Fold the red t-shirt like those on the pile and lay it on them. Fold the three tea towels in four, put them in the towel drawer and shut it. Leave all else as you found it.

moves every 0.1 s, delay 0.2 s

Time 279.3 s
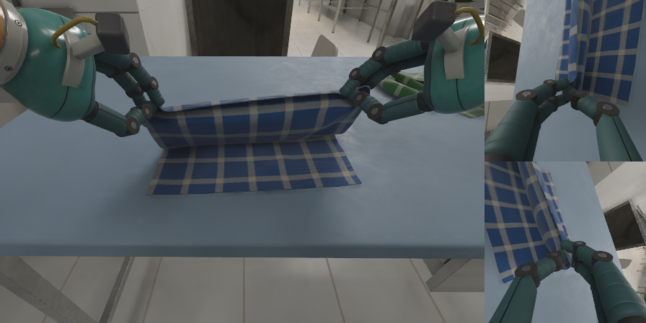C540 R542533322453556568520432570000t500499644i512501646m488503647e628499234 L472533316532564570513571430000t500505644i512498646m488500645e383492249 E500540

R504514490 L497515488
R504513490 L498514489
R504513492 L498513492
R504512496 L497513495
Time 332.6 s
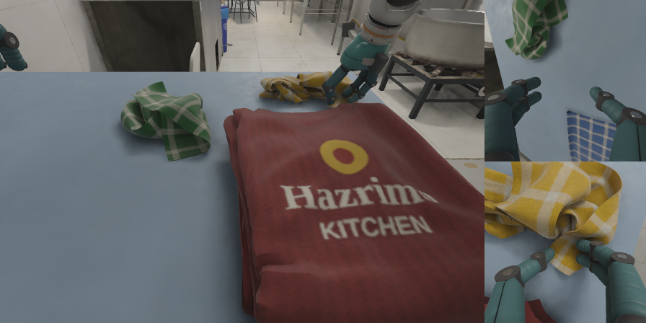C540 R560555374495594535594493532029t500476645i512523647m488523645e565484282 L439520302500588548500548412069t500544646i512458647m488458646e372459242 E500540

R499508498501500497500t500503501i500496500m500503502
R499508498501500497500t500504501i500495500m500503501
R500508499500500498500t500504500i500495500
R502508500500500498500t500504501i500495500
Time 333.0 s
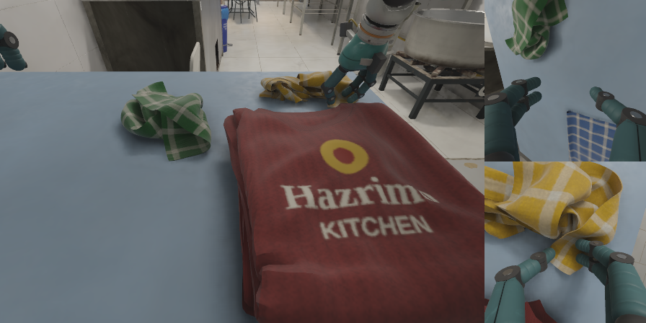C540 R559555374498593536594489532027t500478645i512521647m488524647e569485281 L439520302500588548500548412069t500544646i512458647m488458646e372459242 E500540

R502508499501501497500t500504501i500495500
R503508499501501496500t500503501i500495500
R504508499501500495500t500504501i500495500
R504508499501500495500t500504501i500495500
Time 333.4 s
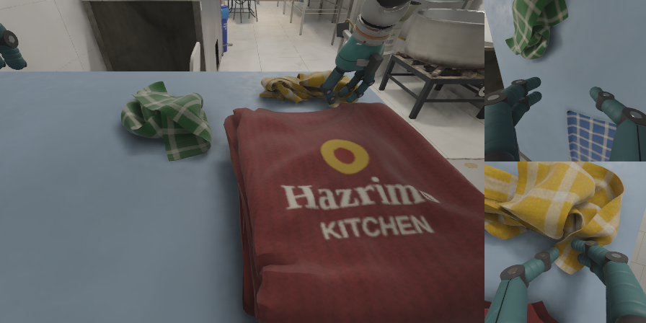C540 R558555374501593537594487532020t500484645i512516647m488525647e570486280 L439520302501588548500548412069t500544646i512458647m488458646e372459242 E500540

R504508499501501495500t500503501i500494500
R504508499501501495500t500503501i500494500
R504507499501500495500t500503501i500494500
Rt500502501i500494500
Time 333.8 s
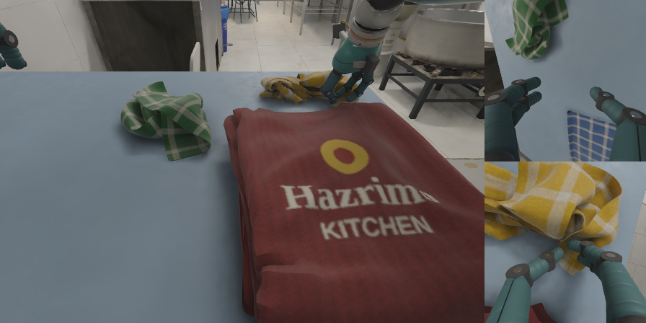C540 R558555374506592539593480532010t500490644i512510647m488525647e571486280 L439520302501588548500548412069t500544646i512458647m488458646e372459242 E500540

R504507499500500498500t500502502i500494500
Rt500502502i500494500
Rt500502501
R503506499499501499500t500499500i500496498m500499499
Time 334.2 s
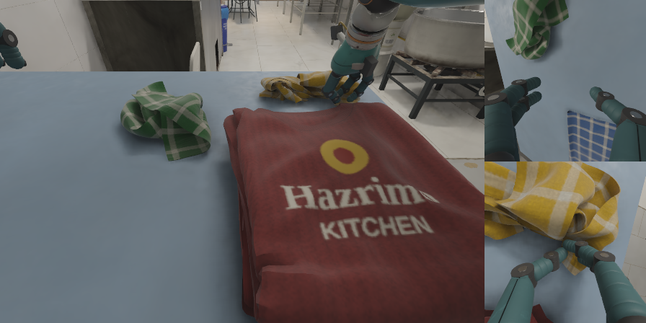C540 R558555374509591540592477532002t500496644i512504648m488525647e572487280 L439520302500588548500548412069t500544646i512458647m488458646e372459242 E500540

Rt500508496i500489494m500491498
Rt500516491i500482490m500484495
Rt500522486i500478487m500480493
Rt500519488m500485495
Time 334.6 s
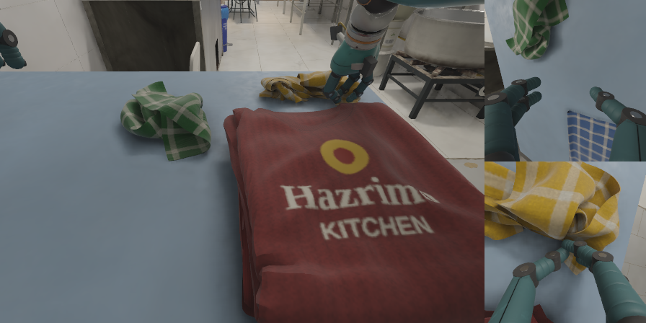C540 R559555374510591540592477531000t500498644i512503647m488521646e571487280 L439520302500588548500548412069t500544646i512458647m488458646e372459242 E500540

hold
Ri500480489
hold
R500503499
R500502499
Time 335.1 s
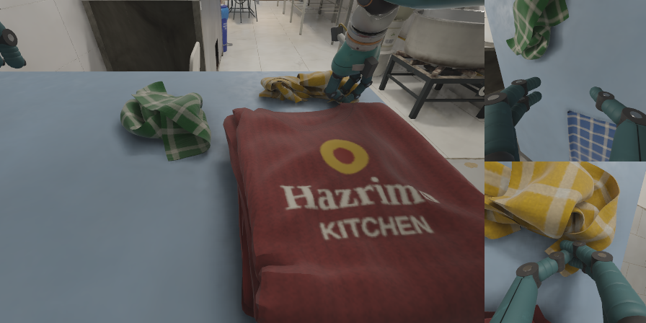C540 R559556374510591539592476531000t500503641i512501646m488510642e571487280 L439520302500588548500548412069t500544646i512458647m488458646e372458242 E500540

R500501499
R500500499
Rt500514491i500482490m500495498
R500499500t500509495i500486493m500499500
R500499500t500504499i500490496m500504502
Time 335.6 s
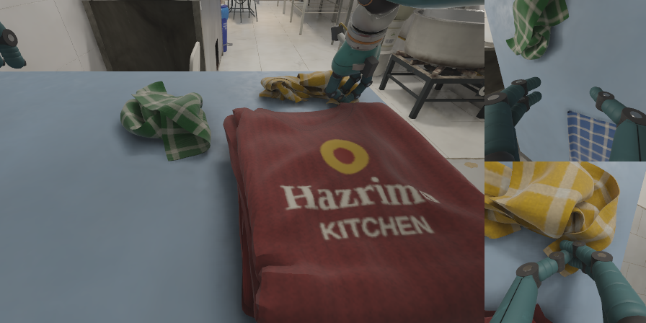C540 R559555374510591539592476531000t500503641i512500646m488510642e572487280 L439520302500588548500548412069t500544646i512458647m488458646e372458242 E500540

R500499500t500507497i500488495m500501501
R500499499t500510494i500486493m500498499
R500498499t500513492i500484491m500494498
R501495500t500515491i500482490m500493498
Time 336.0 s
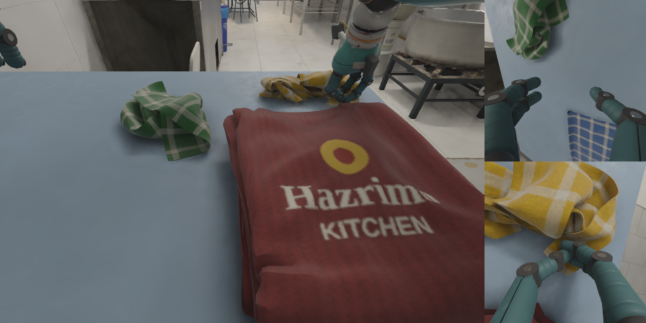C540 R559555374510591539592476531000t500502643i512501647m488512644e572487280 L439520302500588548500548412069t500544646i512458647m488458646e372458242 E500540

R500490500t500517489i500481489m500492497
R500487500t500517489i500480489m500492497
R500487500t500513490i500485490m500493497
R500487500t500507494i500490493m500498499
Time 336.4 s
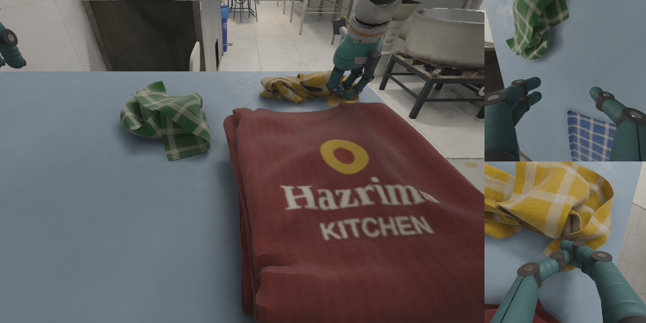C540 R559552374510591539592476531000t500504642i512501647m488510643e574486280 L439520302500588548500548412069t500544646i512458647m488458646e372458242 E500540

R500487500t500501498i500496497m500503501
R501493499t500495502i500501500m500508503
R500498499t500494502i500501501m500508503
Ri500501500
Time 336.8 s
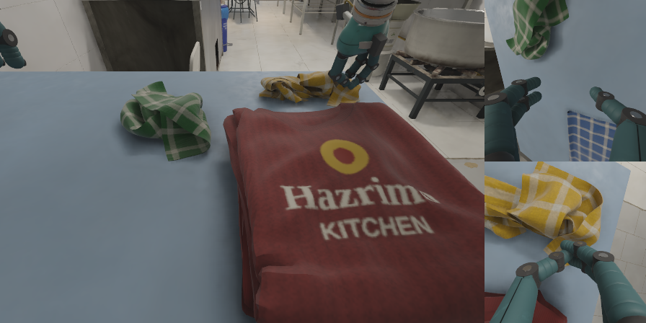C540 R559546374510591539592476531000t500503641i512502646m488511643e577483280 L439520302500588548500548412069t500544646i512458647m488458646e372458242 E500540

Rt500495501
Rm500501500
R501500501502501500500t500494501i500504501m500499500
R502499502503502501500t500489502i500509501m500496500
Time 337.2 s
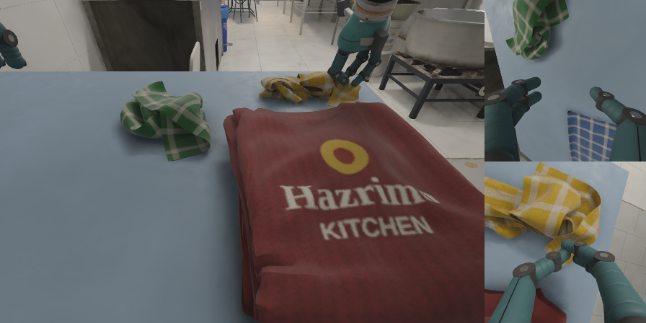C540 R559545373510591539592476531000t500499642i512502646m488518646e577483280 L439520302500588548500548412069t500544646i512458647m488458646e372459242 E500540

R503498502503503502500t500486503i500513502m500494501
R502498502504504502500t500487502i500512501m500497500
R501498502504503501500m500499500
R502498502504503501500t500495501i500505500m500502500
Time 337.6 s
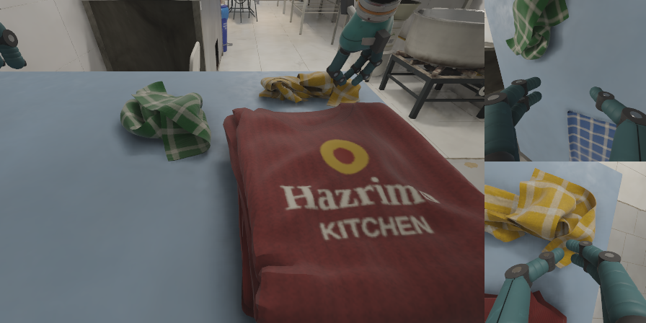C540 R560544374510590543593477527008t500488644i512511647m488515647e579483279 L439520302500588548500548412069t500544646i512458647m488458646e372459242 E500540

R503498502504503502500
R503498502503503502500t500497501i500503500m500504500e506498499
R502497503503504502500
R502497503504504501500t500497500i500503499m500504500
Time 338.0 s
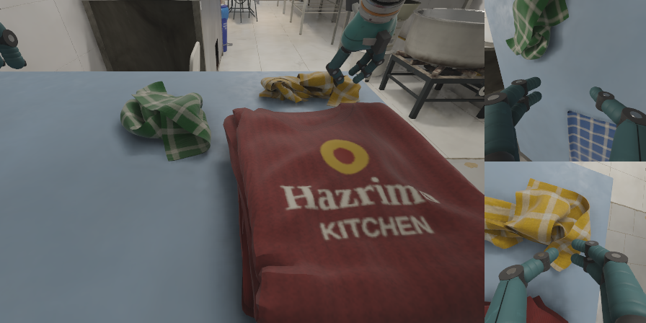C540 R561544375510587548595477521018t500481645i512517647m488516647e582484278 L439520302500588548500548412069t500544646i512458647m488458646e372459242 E500540

R502499502504503501500m500503500
R502498502504503502500t500497500i500503499m500504500
R502497502504503502500i500503500
R502498502503503502500t500497500i500504500m500504500
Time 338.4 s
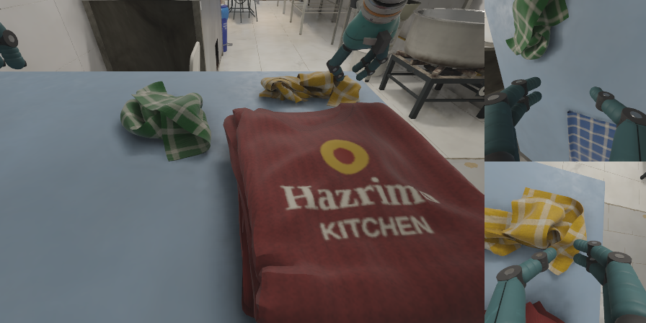C540 R562542376511585552597478515024t500478645i512520647m488520647e584484278 L439520302500588548500548412069t500544646i512458647m488458646e372459242 E500540

R502498502503503501500t500497500
R503498502504503501500t500497500i500503500m500504500
R503498502504503502500t500497500i500503500
R502498502504503502500t500497500i500503500m500503500
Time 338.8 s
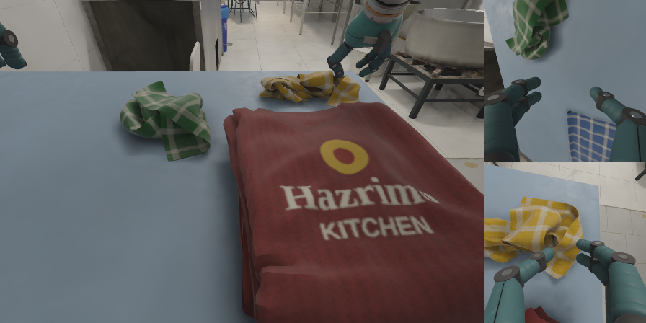C540 R563541377512582556598480509032t500475645i512524647m488524647e586484277 L439520302500588548500548412069t500544646i512458647m488458646e372459242 E500540

R502497502504504501500t500496500i500504500m500504500
R502497502503504501500
R502497503503503502500t500496500i500504500m500504500
R502498503504503502500t500497500m500503500
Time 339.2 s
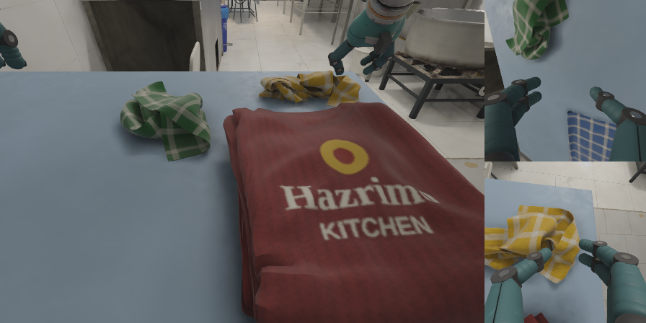C540 R564540378513579560598482502040t500471645i512528647m488528647e588485276 L439520302500588548500548412069t500544646i512458647m488458646e372459242 E500540

R502498502504503501500t500496500i500504500m500504500
R502498502503503501500
R501503503502502501500
R501510504
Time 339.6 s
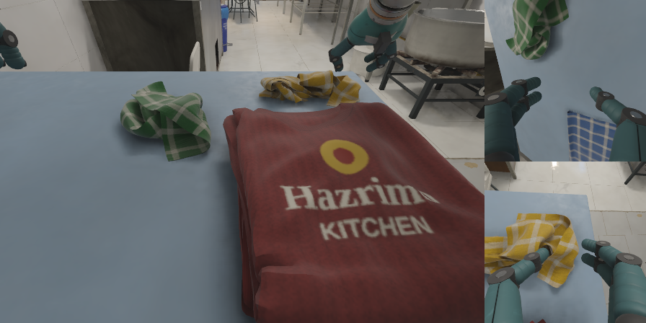C540 R565539380514576563599484497047t500467645i512532647m488532647e589486276 L439520302500588548500548412069t500544646i512458647m488458646e372459242 E500540

R500514505
R499513505
R500512505
R500512505
